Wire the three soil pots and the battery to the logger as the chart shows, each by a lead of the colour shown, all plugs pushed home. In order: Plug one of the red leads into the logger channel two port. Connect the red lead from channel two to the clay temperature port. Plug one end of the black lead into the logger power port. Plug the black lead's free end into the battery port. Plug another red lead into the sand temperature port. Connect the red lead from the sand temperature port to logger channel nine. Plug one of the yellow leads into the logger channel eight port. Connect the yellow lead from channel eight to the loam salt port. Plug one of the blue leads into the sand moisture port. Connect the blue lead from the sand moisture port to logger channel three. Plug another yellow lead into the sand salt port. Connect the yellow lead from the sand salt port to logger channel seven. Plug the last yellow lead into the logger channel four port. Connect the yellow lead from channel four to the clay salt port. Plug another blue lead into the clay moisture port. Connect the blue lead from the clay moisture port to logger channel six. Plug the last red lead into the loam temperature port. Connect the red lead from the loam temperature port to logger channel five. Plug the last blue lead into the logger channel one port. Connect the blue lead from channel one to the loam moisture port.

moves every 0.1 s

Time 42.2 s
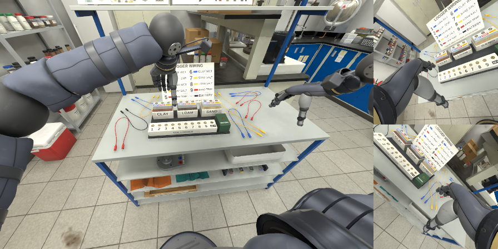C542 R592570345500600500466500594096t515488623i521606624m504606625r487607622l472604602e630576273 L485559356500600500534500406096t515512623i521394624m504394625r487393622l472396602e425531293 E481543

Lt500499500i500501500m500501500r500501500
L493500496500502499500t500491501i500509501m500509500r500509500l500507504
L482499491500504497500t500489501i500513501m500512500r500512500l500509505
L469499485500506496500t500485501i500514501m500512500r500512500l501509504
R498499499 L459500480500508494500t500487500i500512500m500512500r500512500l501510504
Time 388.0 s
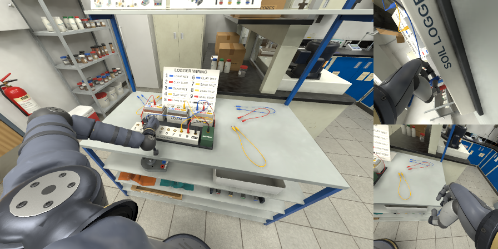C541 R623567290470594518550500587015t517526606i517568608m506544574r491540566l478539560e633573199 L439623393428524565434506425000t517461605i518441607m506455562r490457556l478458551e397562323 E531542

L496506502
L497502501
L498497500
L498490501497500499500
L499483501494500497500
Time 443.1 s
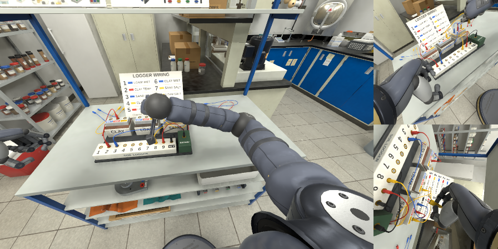C541 R469582364527565571406503534000t517536606i519556608m507545562r490543556l478542551e552577337 L389581305534594496487500401014t517473607i517432608m506457574r490459566l479461560e366550204 E478542

hold
hold
hold
hold
R492509498503501499500
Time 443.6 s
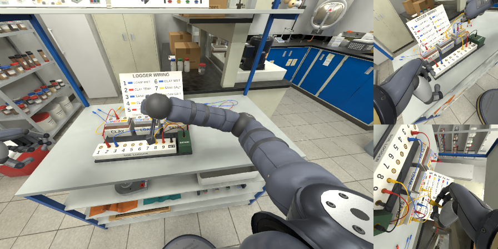C541 R469583364528564572406502534000t517536606i519556608m507545562r490543556l478542551e552577337 L389581305534594496487500401014t517473607i517432608m506457574r490459566l479461560e366550205 E478542

R483518497506502498500
R477528496509503498500
R474535495511503497500
R475538495510503497500t503516492i504483487
R478538496507502498500
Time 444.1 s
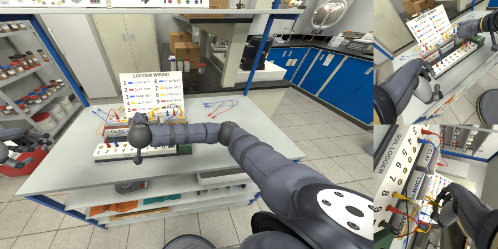C541 R457598362534551579408501539000t518536606i519556608m507545562r490543556l478542551e540584333 L389581305534594496487500401014t517473607i517432608m506457574r490459566l479461560e366550205 E478542

R483533496504501499500
R488526497502500500500
R492517498e495505497
R495510499
R498504500501500500500
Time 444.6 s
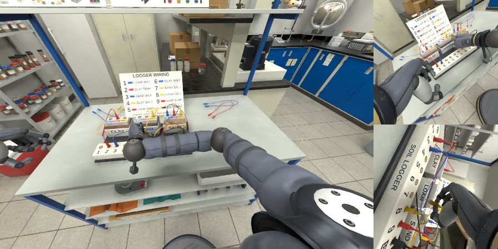C541 R451610361535547581408500540000t518536606i519556607m507545562r490543556l478542551e534589330 L389581305534594496487500401014t517473607i517432608m506457574r490459566l479461560e366550205 E478542

hold
hold
R500504500504500500500
R500509500509500500500
R500513500512500500500
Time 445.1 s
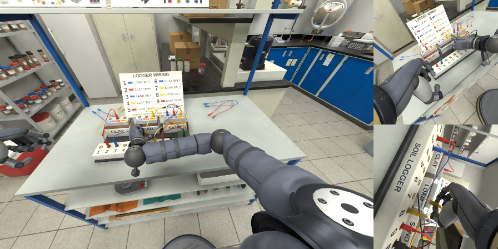C541 R451613361536539585408496540000t518536606i519556607m507545562r490543556l478542551e533591329 L389581305534594496487500401014t517473607i517432608m506457574r490459566l479461560e366550205 E478542

R500515500513500499500
R500513500512500499500
R500510499509500500500
R500508499505500500500
R500507500
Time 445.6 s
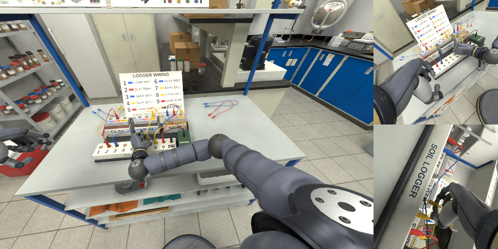C541 R450618361536525590408490539000t518536606i519556607m507545562r490543556l478542551e532595327 L389581305534594496487500401014t517473607i517432608m506457574r490459566l479461560e366550205 E478542

R500506500
R500505500
R500504500
R501504500
R501505500
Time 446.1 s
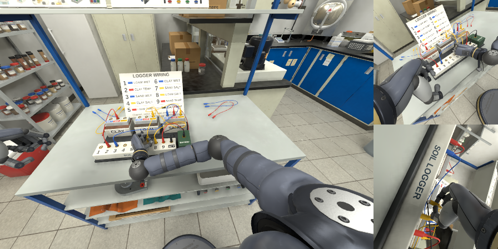C541 R450620362536524590409490539000t517536606i519556607m507545562r490543556l478542551e532596326 L389581305534594496487501401014t517473607i517432608m506457574r490459566l479461560e366550205 E478542

R500506499
R499506497
R498507495
R498508495
hold
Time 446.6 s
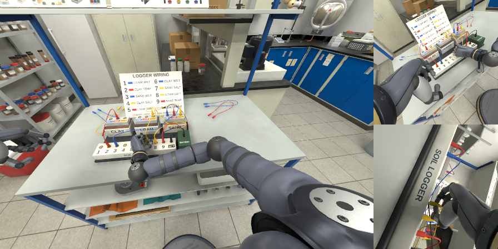C541 R450622360536525590409490539000t516536606i519556607m507545562r490543556l478542551e531597326 L389581305534594496487501401014t517473607i517432608m506457574r490459566l479461560e366550205 E478542

R500505499
hold
hold
R500504499
R500505499
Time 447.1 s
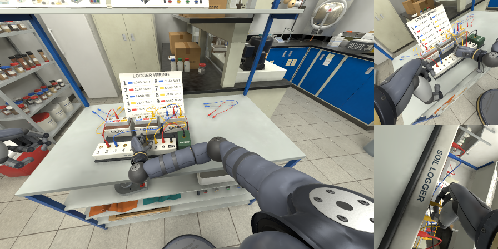C541 R450622360536524590409490539000t516536606i519556607m507545562r490543556l478542551e531597325 L389581305534594496487501401014t517473607i517432608m506457574r490459566l479461560e366550205 E478542

R500507498e498499499
R500509498
R500510499
R500511500
R501510501
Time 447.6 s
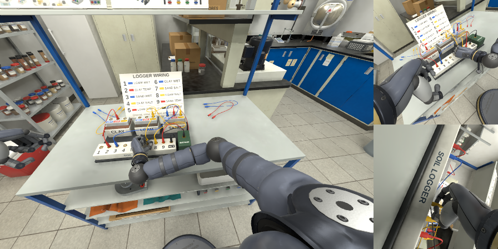C541 R449623360536524590409489539000t515536606i519556607m507545562r490543556l478542551e531597325 L389581305534594496487501401014t517473607i517432608m506457574r490459566l479461560e366550205 E478542

R501510502t507516493i504482487
R502509501
R502508499
R501509498
R500510497
